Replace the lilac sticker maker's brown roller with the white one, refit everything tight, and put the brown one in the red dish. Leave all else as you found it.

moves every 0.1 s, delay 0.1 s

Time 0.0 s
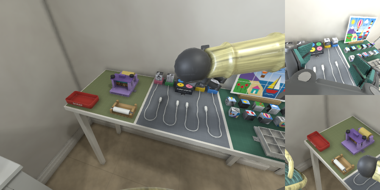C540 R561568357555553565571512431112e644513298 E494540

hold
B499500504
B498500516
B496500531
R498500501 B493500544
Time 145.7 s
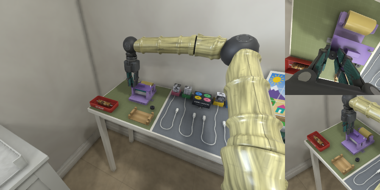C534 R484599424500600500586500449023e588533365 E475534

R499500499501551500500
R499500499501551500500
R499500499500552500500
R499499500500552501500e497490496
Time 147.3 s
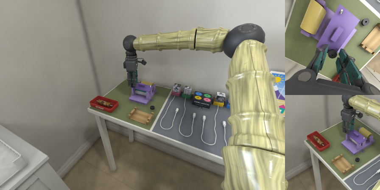C534 R484596424500600500484500401034e585524362 E475534

R500497500500457500500
R500501500500450500500
R500500500500449500500e505514505
R499499499500450500500
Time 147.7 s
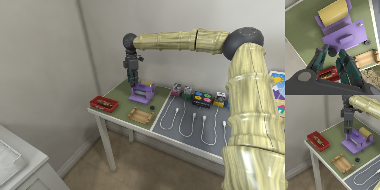C534 R484595424500600500547500411034e586527363 E475534

R499500500500449500500
R500500500500449500500
R500500499500449500500
R499499499500449500500
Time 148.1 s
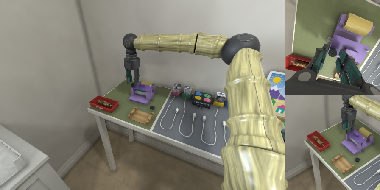C534 R484595424500600500595500469034e588532365 E475534

R499500500500449500500e502512504
R499500500500449500500
R500500499500449500500
R500500499501449500500
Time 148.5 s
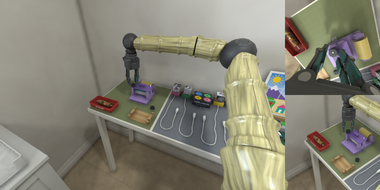C534 R484595424500600500589500545034e589536366 E475534

R500499499500450500500
R500500500500449500500e501511504
R499500500500449500500
R499500500500449500500
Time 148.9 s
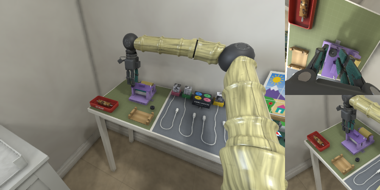C534 R484595424500600500532500595034e590540368 E475534

R499500499500449500500
R500500499500449500500
R500500499500449500500
R499500500500449500500e500509503
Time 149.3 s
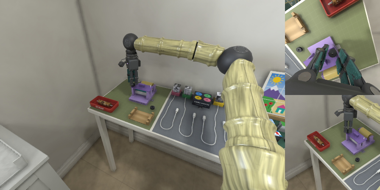C534 R484595424500600500456500590034e590543369 E475534

R499499500501449500500
R500500500501449499500
R500500499500449499500
R499500499500449500500
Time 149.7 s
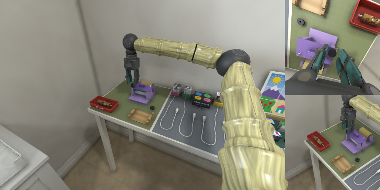C534 R484595424500600500406500533034e590547370 E475534

R499499500500449500500e501509502
R500499500500450500500
R500501499500449500500
R500500499500449500500
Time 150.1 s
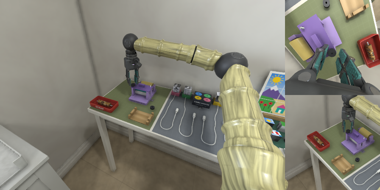C534 R484595424500600500410500457034e590550370 E475534

R500501499500455499500
R499506500500473500500
R499510500500489500500
R500509500
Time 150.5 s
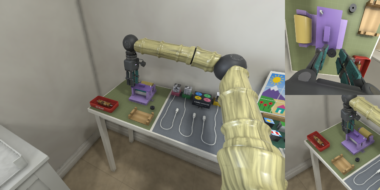C534 R484597424500600500444500417034e590552371 E475534

R499505499
R499501499
hold
hold
R500500500500500500465
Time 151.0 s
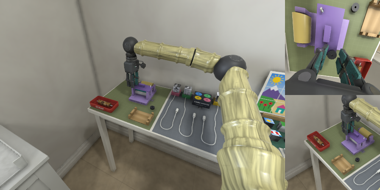C534 R484599424500600500445500416034e590553371 E475534

hold
R500499499
hold
R499499498500501500500
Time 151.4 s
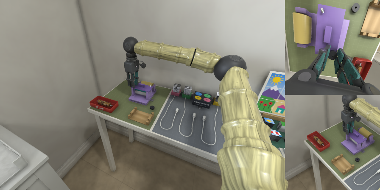C534 R484599424500600500445500416023e590553371 E475534

R498499498500515500500e499502501
R498499498500536500500
R498499498500548500500
R498499498500552500500
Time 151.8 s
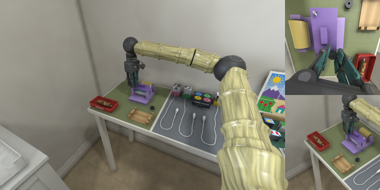C534 R484599424500600500425500433023e590553371 E475534

R498499498500552500500
R498499498500552500500e499496499
R498499498500552500500
R498499498500552500500
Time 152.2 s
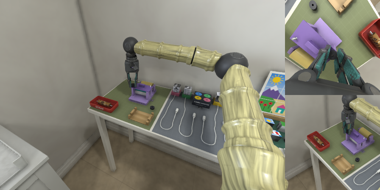C534 R484599424500600500400500505023e590550370 E475534

R498499498500552500500
R498499498500552500500e499495499
R498499498500552500500
R499499499500552500500
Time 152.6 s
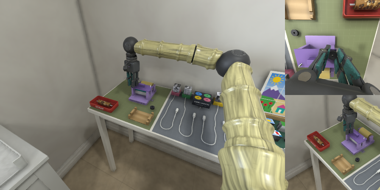C534 R484599424500600500433500574023e590547370 E475534

R499499499500552500500
R498499499500552500500e500494498
R498499499500552500500
R498499499500552500500
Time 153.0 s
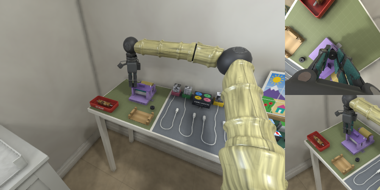C534 R484599424500600500506500600023e590544369 E475534

R498499499500552500500
R499499499500552500500e500494498
R499499499500552500500
R499499499500552500500
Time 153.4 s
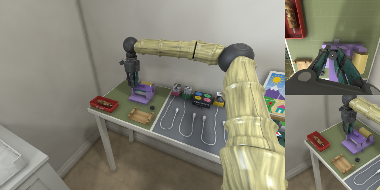C534 R484599424500600500575500567023e589541368 E475534

R499499499500552500500
R499499499500551500500e500493497
R499499499500551500500
R499499499500551500500
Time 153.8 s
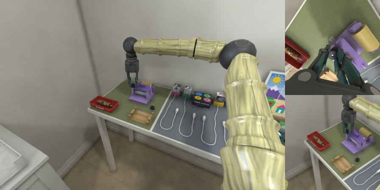C534 R484599424500600500600500494023e589537367 E475534

R499499499501552500500
R499499499501552500500e498491497
R499499499500551500500
R499499499500551501500
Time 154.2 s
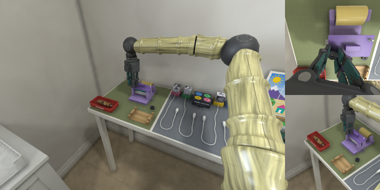C534 R484599424500600500566500425023e588532365 E475534

R499499499500552501500
R499499499500551500500e498490496
R499499499500536500500
R499499499500515500500
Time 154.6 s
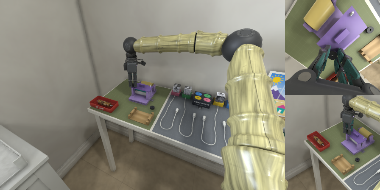C534 R484599424500600500495500400023e586528364 E475534

hold
hold
R499499499500500500512
hold
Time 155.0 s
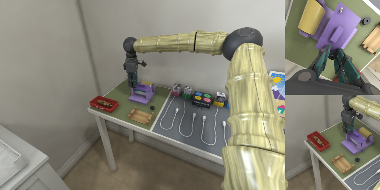C534 R484599424500600500481500402023e586527363 E475534

hold
hold
R500497500500499500500
R500490500500497500500
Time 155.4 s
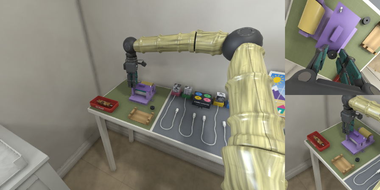C534 R484599424500600500481500402035e586527363 E475534

R500485499501490500500
R500490499501472500500
R500497500500456500500
R499501500500451499500
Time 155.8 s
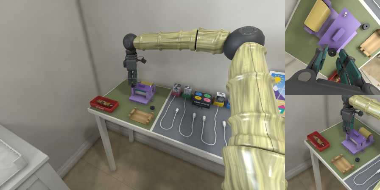C534 R484595424500600500503501400035e587527363 E475534

R500500500500449499500e503513505
R500499499500449500500
R500500500500449500500
R499500500500449500500
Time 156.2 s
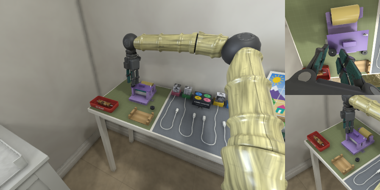C534 R484595424500600500571500430035e588532365 E475534

R499500499500449500500
R499499499500450500500e501511504
R500499500500449500500
R500501500500449500500
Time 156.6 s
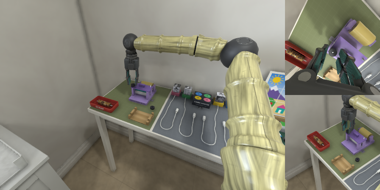C534 R484595424500600500600500500035e589536366 E475534

R499500499500449500500
R499500499500449499500
R500499500500449500500e501510503
R500499500500449500500
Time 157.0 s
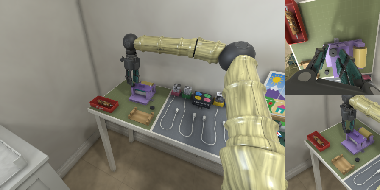C534 R484595424500600500571500571035e589539367 E475534

R500500500500449500500
R499500499500450500500
R499499499500450500500
R500500499500449500500e501510503
